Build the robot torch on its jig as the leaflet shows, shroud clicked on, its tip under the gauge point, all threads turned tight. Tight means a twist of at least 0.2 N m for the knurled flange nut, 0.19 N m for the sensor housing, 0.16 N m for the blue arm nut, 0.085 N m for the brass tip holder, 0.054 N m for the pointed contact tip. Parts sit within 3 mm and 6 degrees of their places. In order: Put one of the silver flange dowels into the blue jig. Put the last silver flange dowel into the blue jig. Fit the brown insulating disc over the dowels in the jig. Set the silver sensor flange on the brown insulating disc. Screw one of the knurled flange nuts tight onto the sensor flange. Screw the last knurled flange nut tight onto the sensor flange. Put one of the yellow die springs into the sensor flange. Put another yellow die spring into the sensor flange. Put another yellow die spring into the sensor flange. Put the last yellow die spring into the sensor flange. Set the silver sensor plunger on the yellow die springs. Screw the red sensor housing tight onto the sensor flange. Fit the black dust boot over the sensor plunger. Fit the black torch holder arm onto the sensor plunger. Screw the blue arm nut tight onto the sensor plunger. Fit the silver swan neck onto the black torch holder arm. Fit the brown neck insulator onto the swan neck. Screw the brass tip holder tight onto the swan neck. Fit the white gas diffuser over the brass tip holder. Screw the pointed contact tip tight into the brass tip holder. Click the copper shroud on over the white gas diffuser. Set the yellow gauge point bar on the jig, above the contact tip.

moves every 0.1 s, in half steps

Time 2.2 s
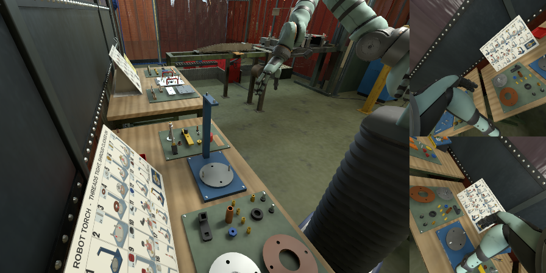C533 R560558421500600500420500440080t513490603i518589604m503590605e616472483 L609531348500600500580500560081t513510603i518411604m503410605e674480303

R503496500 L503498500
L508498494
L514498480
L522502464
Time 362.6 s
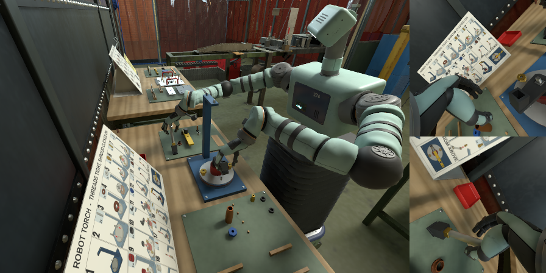C533 R459628460492597521407500464030t513518604i520560605m505561605e532589517 L522611377500600501593500536040t513487605i520434606m505435605e593566327

L519506394
L518522399e567502462
L515540406
L513562421
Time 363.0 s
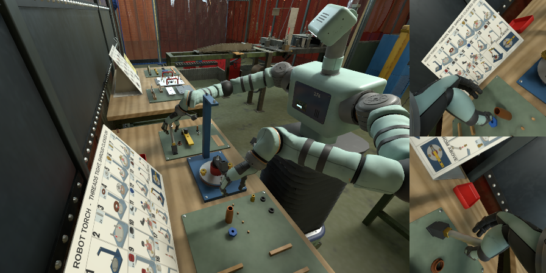C533 R459628460492597521407500464030t513518604i520560605m505561605e532589517 L526619352500600500594500535040t513487605i520434606m505435605e609567318

L512580435
L509580448
L507572459
L506554471
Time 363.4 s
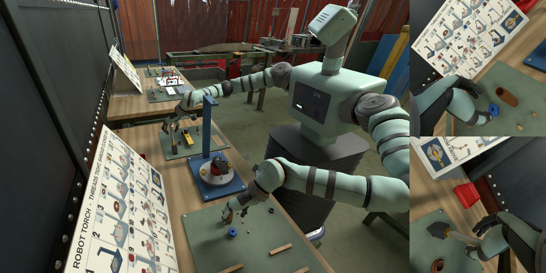C533 R459628460492597522407500464030t513518604i520560605m505561605e532589517 L527636341500600500594500535040t513487605i520434606m505435605e615575316

L505536481
L505516491
hold
hold
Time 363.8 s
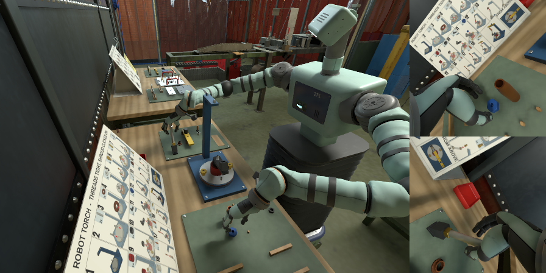C533 R459628460492597522407500464030t513518604i520560605m505561605e532589517 L528640339500600500594500535040t513487605i520434606m505435605e616577316

L503496503500502500500
hold
L502498501
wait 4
R502498501 L500496503
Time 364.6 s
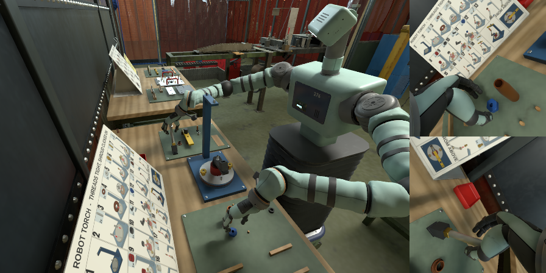C533 R459628460492597522407500464030t513518604i520560605m505561605e532589517 L528640339500600500594500534040t513487605i520434606m505435605e616577316

hold
R503498503
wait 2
R502496501
L502496501
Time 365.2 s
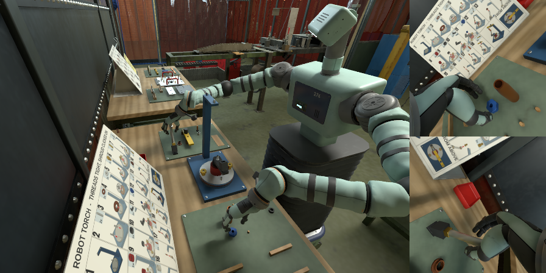C533 R459628460492597522407500464030t513518604i520560605m505561605e533589517 L528640339500600500594500534040t513487605i520434606m505435605e616577316

hold
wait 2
L500508503t500497500i499502500m500502500
L499520502t500493499i499504499m500504499
L497530500t500499500i500501500m500501500
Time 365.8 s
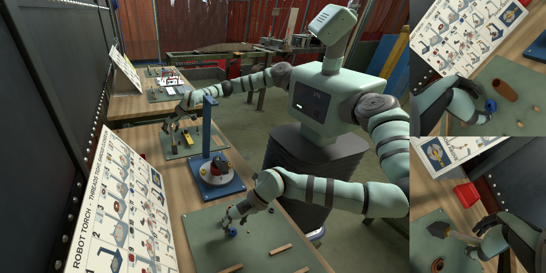C533 R459628460492597522407500464030t513518604i520560605m505561605e533589517 L527642339500600500594500534036t513484604i520436605m505436605e615579317

L497536500
L500532500
L502524501
L502510501
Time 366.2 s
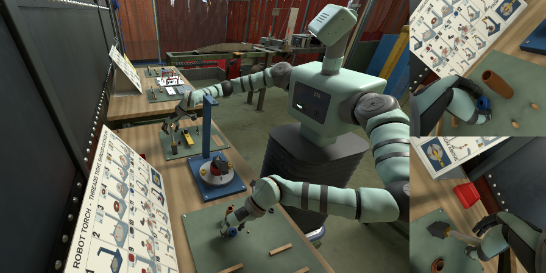C533 R459628460492597522407500464030t513518604i520560605m505561605e533589517 L527650339500600500594500534036t513485605i520436606m505436605e615583318

hold
hold
L502498501
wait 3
Lt500495500i500506500m500505500
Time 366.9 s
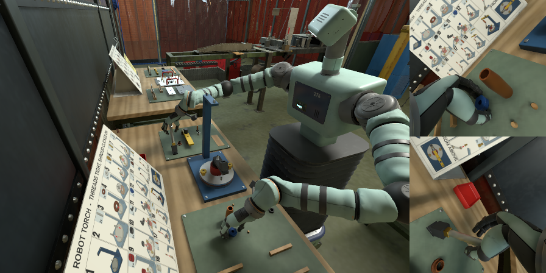C533 R459628460492597522407500464030t513518604i520560605m505561605e533589517 L527650339500600500594500534037t513485605i520436606m505436605e614584318

hold
Li500506500m500505500
Lt500496500i500506500m500505500
Lt500496500i500506500m500505500
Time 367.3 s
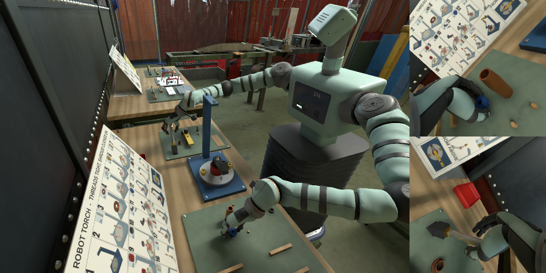C533 R459628460492597522407500464030t513518604i520560605m505561605e533589517 L527650339500600500594500534025t513480605i520443606m505442605e614584318

Lt500496500i500506500m500505500
Lt500499500i500502500m500501500
Lt500492498i499504499m500503499
Lt501484495i498507497m500506497
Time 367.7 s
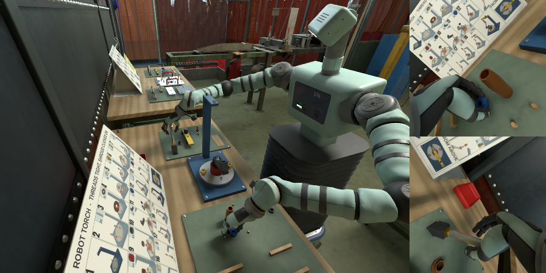C533 R459628460492597522407500464030t513518604i520560605m505561605e533589517 L527650339500600500594500534022t513479605i520446606m505444606e614584318

Lt501480493i498509496m500509496
L502494501t501482494
L502492501t501481494i499510497m500510496
L502488501
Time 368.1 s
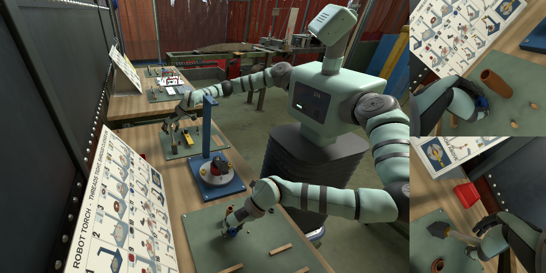C533 R459628460492597522407500464030t513518604i520560605m505561605e533589517 L527650339500600500594500534019t513477604i520446605m505445605e615583318

L502484501
L503470503
L502450507e494472495
L499432517e491464495
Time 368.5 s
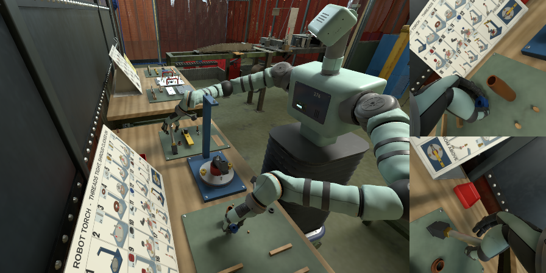C533 R459628460492597522407500464030t513518604i520560605m505561605e532589517 L527644340500600500594500534019t513477604i521447605m505445605e615580317

L497416529e487460497
L495404537500502500500
L495400540
L496400543
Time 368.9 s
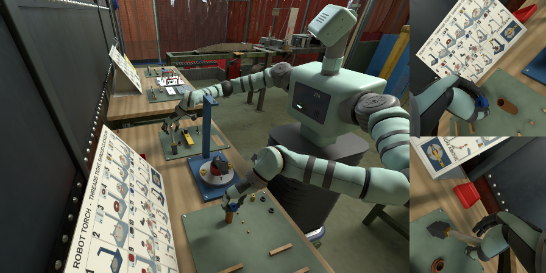C533 R459628460492597522407500464030t513518604i520560605m505561605e532589517 L525624347499600500594501533019t513477604i521447605m505445605e612570317

L496402546498502499500
L494410557
L490426575501504498500
L487448588
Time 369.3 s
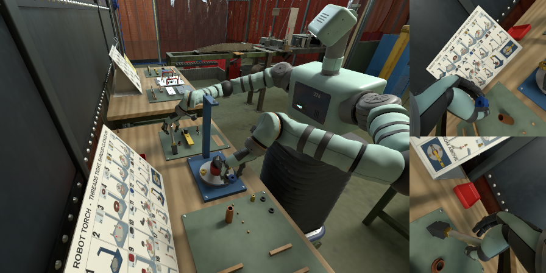C533 R459628460492597522407500464030t513518604i520560605m505561605e532589517 L524605360500600500595500531019t513477604i521447605m505445605e605562320

L486472599500504500500
L486490605500504500500
L488502604500504500500
L487514601502504501500
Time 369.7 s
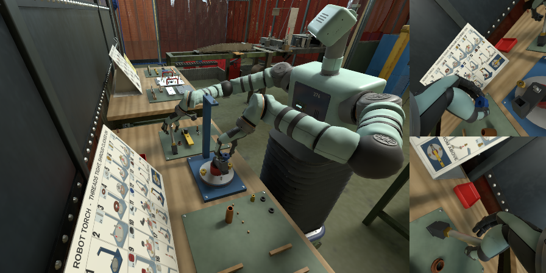C533 R459628460492597522407500464030t513518604i520560605m505561605e532589517 L520602382500600499596500529019t513477604i521447605m505445605e589560330

L488530596502504501500
L490540588
L493546575500502500500
L495544553
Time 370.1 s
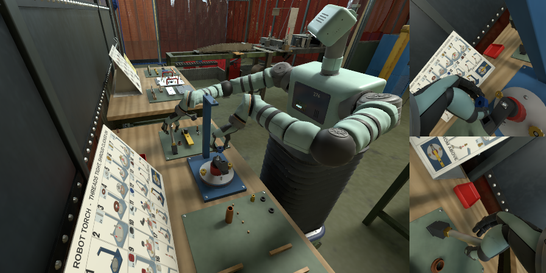C533 R459628460492597522407500464030t513518604i520560605m505561605e532589517 L517610400500600500596500527019t513477604i521447605m505445605e578565343

L498536527502502501500
L502522510
L504508501
L503500500
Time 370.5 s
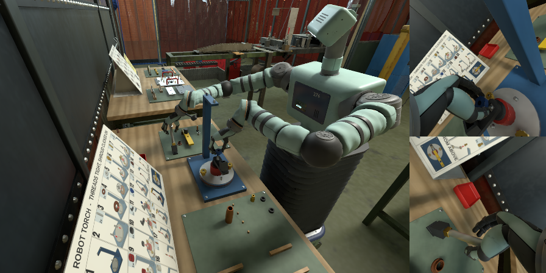C533 R459628460492597521407500464030t513518604i520560605m505561605e532589517 L517617406500600500596500526019t513477604i521447605m505445605e576569346

hold
hold
hold
Lt503481494
hold
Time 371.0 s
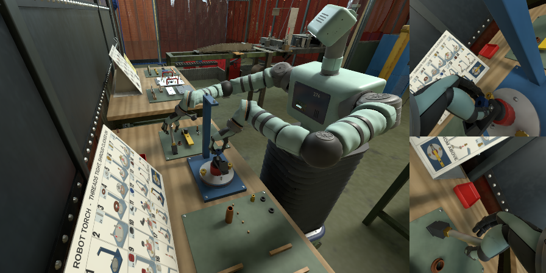C533 R459628461492597521407500464030t513518604i520560605m505561605e532589517 L516617406500600500597500526019t514477604i521447605m505445605e576569346

L503496497
hold
L504496498
hold
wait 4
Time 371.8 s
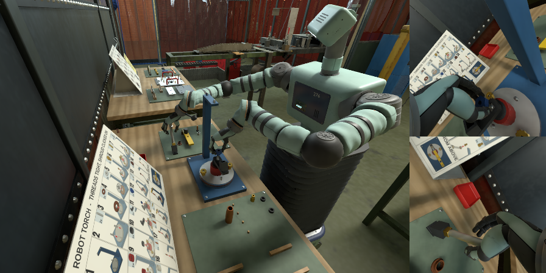C533 R459628461492597521407500464030t513518604i520560605m505561605e532589517 L517617406500600500597500526019t514477604i521447605m505445605e576569346

L501498498497500500500t500481494
L500502500490500502500
L500504503490500502500
L502506501
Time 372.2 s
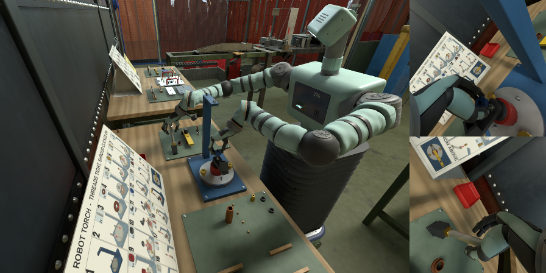C533 R459628461492597521407500464030t513518604i520560605m505561605e532589517 L516618406499600495596502526019t514477604i521447605m505445605e575569348

L503506500
L503506500
L503506500
L503506500
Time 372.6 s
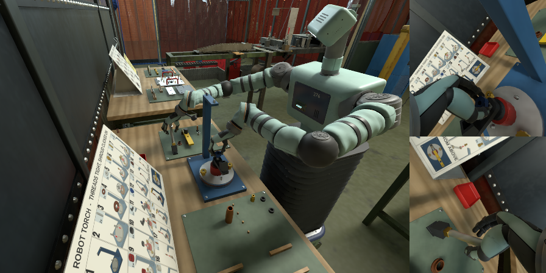C533 R459628460492597521407500464030t513518604i520560605m505561605e532589517 L516620406499600495596502526019t514477604i521447605m505445605e575570348

L503506500
L503506500
hold
hold
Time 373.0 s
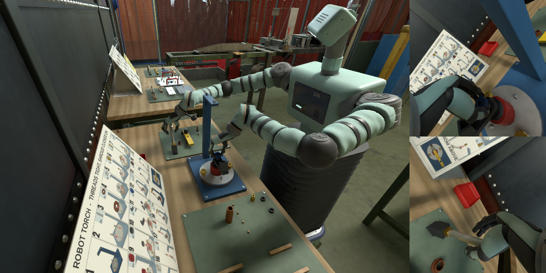C533 R459628461492597521407500464030t513518604i520560605m505561605e532589517 L516622406499600495596502526019t514477604i521447605m505445605e575572348

L503498500
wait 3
L496494479503500500500t500490498i499504499m500505498
L488492461506500499500t501500500i500501500m500501500
L476494463506500499500t499500500i500499500m500498500
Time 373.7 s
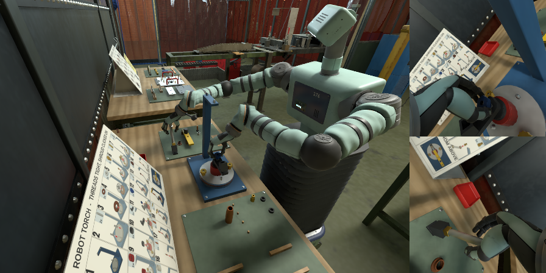C533 R459628461492597521407500464030t513518604i520560605m505561605e532589517 L515622403500600497597501526022t516482605i521447605m505448604e577572345

R501496496500500500500 L468496476506500499500t497498499i500498500m500495501
R500498497 L467498493t500497499i500496500m500495500
L471498507t502498499i500496500m500496500
L481496520t502505500i500491500m500493500
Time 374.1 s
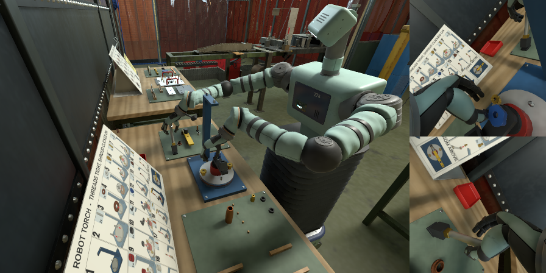C533 R459629460492597521407500464030t513518604i520560605m505561605e532589517 L508622400501600500597499526026t512481604i521444605m506442605e576572347

L493494528t502507500
L506496528t502508500
L518498525t502509500
L529498518t502511501
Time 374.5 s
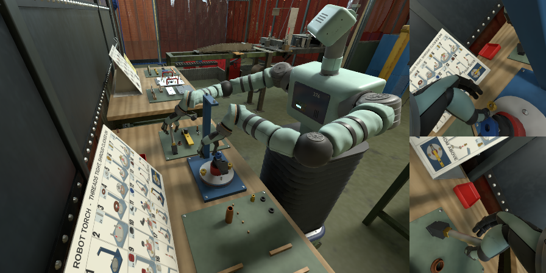C533 R459628461492597521407500464030t513518604i520560605m505561605e532589517 L507621405500600499597500526030t513479603i521437605m506436605e574572351

L533500507t500513501
L532500493t497513501
L526498480t495509500
L513498472t497500500i499500500e512494479
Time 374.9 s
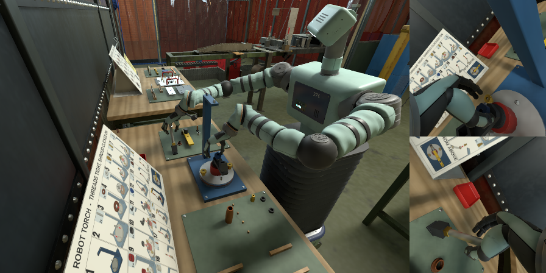C533 R459628461492597521407500464030t513518604i520560605m505561605e532589517 L513622405500600499597500526044t514492604i521436605m506436605e576572347

L502498473t498495500
L489496478t500493500
L480496484t500494500
L478498495t501494500
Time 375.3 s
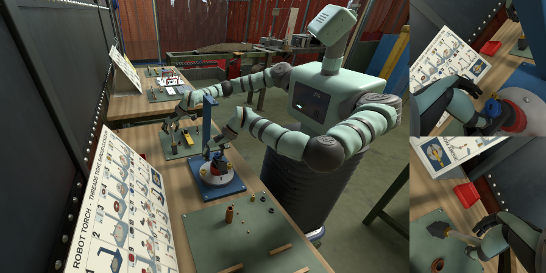C533 R459628460492597521407500464030t513518604i520560605m505561605e532589517 L512622400500600500597500526042t512491604i520436605m506436605e577572345

L476498507t502493500
L480496518t504492500
L488496527t505493500
L503498531t507496500
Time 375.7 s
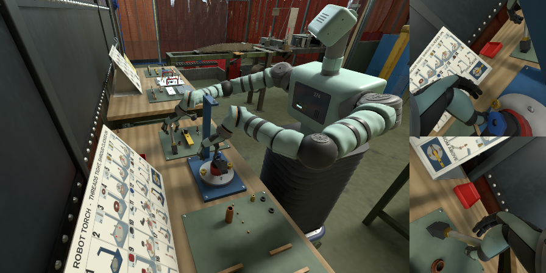C533 R459628460492597521407500464030t513518604i520560605m505561605e532589517 L506622402500600500597500526033t509482604i520436605m506436605e575572349

L517498530
L526498522t506504501
L532500508t504508501
L532500493t501511502
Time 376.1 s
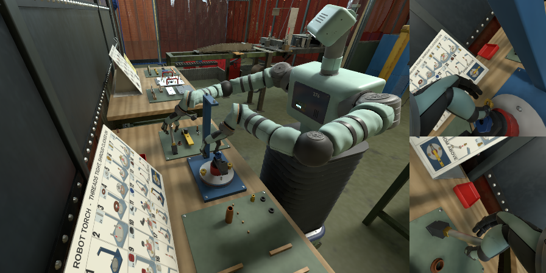C533 R459628461492597521407500464030t513518604i520560605m505561605e532589517 L510622407500600500597500526028t518477603i520436605m506436605e574572350

L526500480t497512501
L516498474t494510501
L504498470t493507500
L489498473t492502500
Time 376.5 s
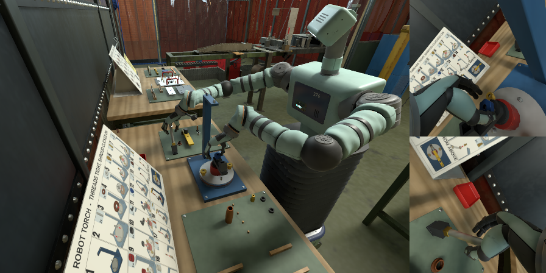C533 R459628461492597521407500464030t513518604i520560605m505561605e532589517 L513622402500600500597500526043t518492605i520436605m506436605e577572345

L480498481t492497500
L477498494t495494500
L476498507t497491500
L482496519t500492500
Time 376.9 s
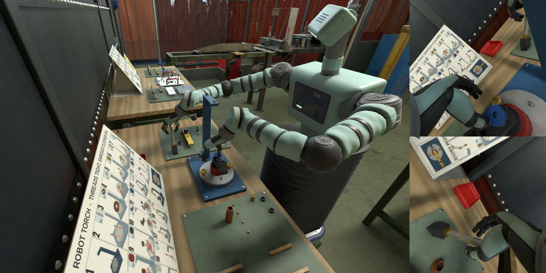C533 R459628460492597521407500464030t513518604i520560605m505561605e532589517 L509622400500600499597500526042t508491605i520436605m506436605e576572347

L491496526t504493500
L504496529t507494500
L516498528t509498500
L526500522t509503501
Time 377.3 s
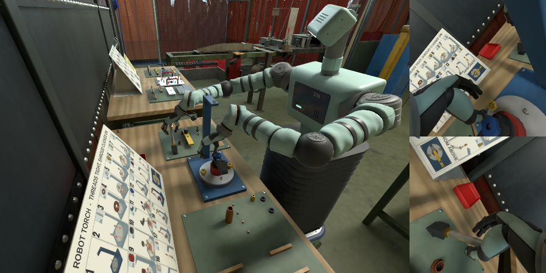C533 R459628460492597521407500464030t513518604i520560605m505561605e532589517 L507622405500600500597500526028t509476603i520436605m506436605e574572350

L534500509t508508501
L535500495t504512502
L528500482t499514502
L516500471t495513501
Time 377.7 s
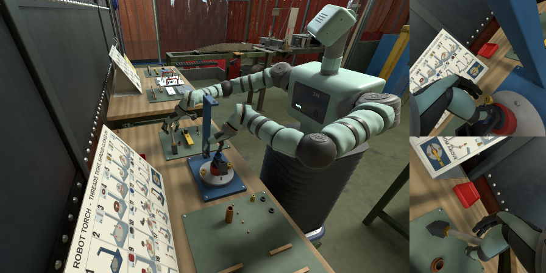C533 R459628461492597521407500464030t513518604i520560605m505561605e532589517 L512622406500600499597500526031t520480604i520436605m506436605e575572348

L504500470t494509501
L492500472t493504500
L481498479t492498500
L477498494t495495500
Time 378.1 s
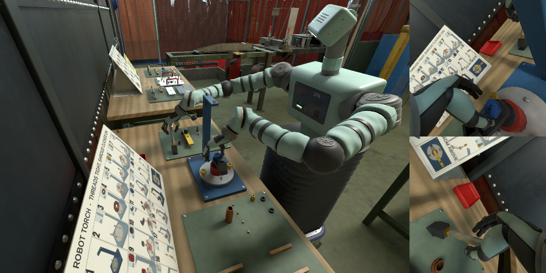C533 R459628460492597521407500464030t513518604i520560605m505561605e532589517 L512622401500600500597500526046t514494605i520436605m506436605e577573345

L476498507t497492500
L482496519t501492500
L490496525t504492500
L503496531t507492500
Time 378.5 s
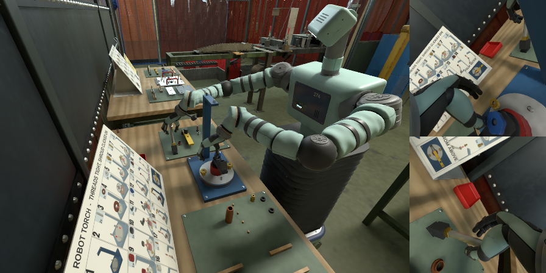C533 R459628460492597521407500464030t513518604i520560605m505561605e532589517 L507622402500600499597500526040t504488604i520436605m506436605e575573349

L516498531t510496500
L526498522t510502501
L534500509t509508502
L535500495t505512502
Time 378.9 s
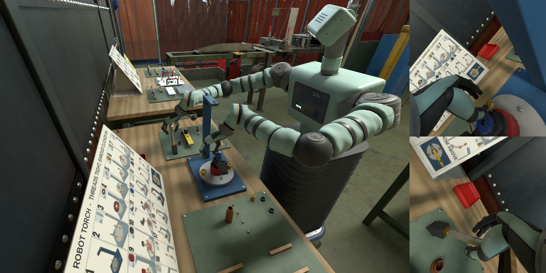C533 R459629461492597521407500464030t513518604i520560605m505561605e532589517 L510622407500600500597500526026t517475603i520436605m506436605e574573350

L528500482t500514502e512496479
L516500471t496512501
L504500470t495509501
L492500472t494504500
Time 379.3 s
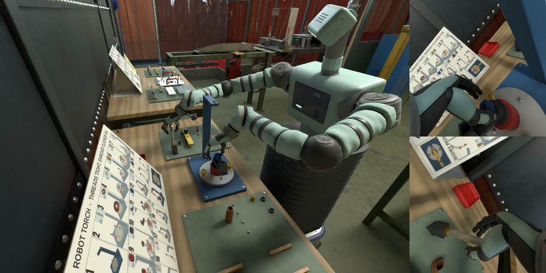C533 R459628461492597521407500464030t513518604i520560605m505561605e532589517 L513622403500600500597500526043t521492605i520436605m506436605e577572346

L481498479t493498500
L476498491t492494500
L475498503t493488500
L479498516t497485500
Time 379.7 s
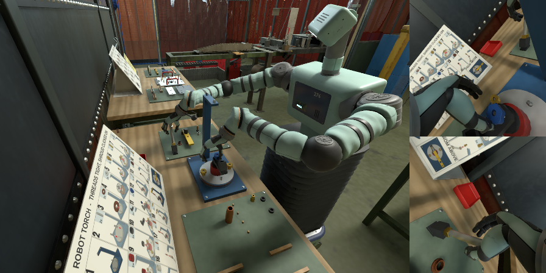C533 R459628460492597521407500464030t513518604i520560605m505561605e532589517 L508622400500600500597500526049t508497604i520436605m506436605e576572347

L487496525t502484500
L502496530t507486500
L516498531t510492500
L526498522t510498500
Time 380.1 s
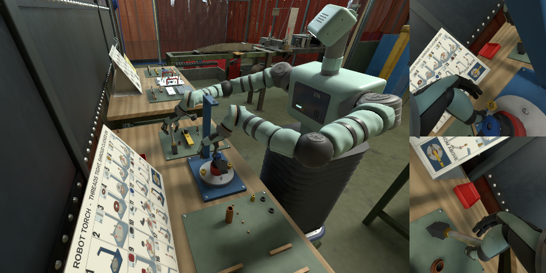C533 R459628460492597521407500464030t513518604i520560605m505561605e532589517 L507622405500600500597500526027t507476603i520436605m506436605e574572351

L534500509t509505501
L534500497t506510502
L530502483t502515503
L518502471t497517503
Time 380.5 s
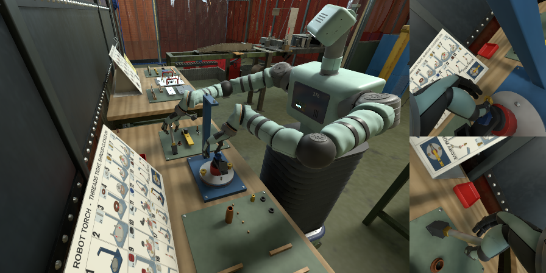C533 R459628461492597521407500464030t513518604i520560605m505561605e533589517 L512622406500600500597500526024t523473602i520436605m506436605e575572348

L508502468t495519503
L503500474t490515502
L503500484t488507501
Lt490500500
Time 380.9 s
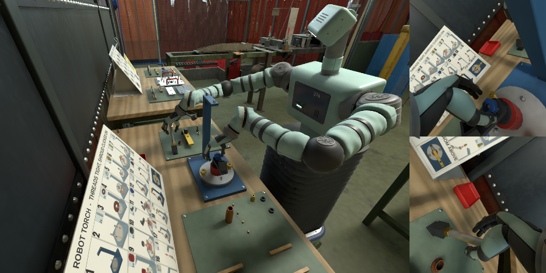C533 R459628460492597521407500464030t513518604i520560605m505561605e532589517 L513622401500600500597500526045t518494605i520436605m506436605e577572345

Lt490497499
Lt496493499
Lt500493500
L504496501
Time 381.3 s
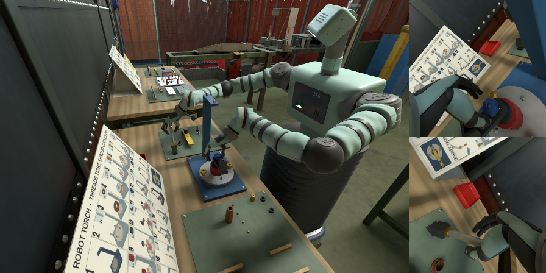C533 R459628461492597521407500464030t513518604i520560605m505561605e532589517 L513622401500600499597500526040t511489604i520436605m506436605e577572345

L503496503t502496500
hold
Lt502497500
Lt503496500
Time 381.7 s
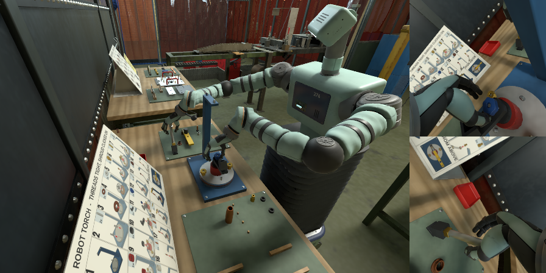C533 R459628460492597521407500464030t513518604i520560605m505561605e532589517 L513622402500600500597500526039t511487604i520436605m506436605e577572345

hold
L495496496
L486498489t504496500
L478498492
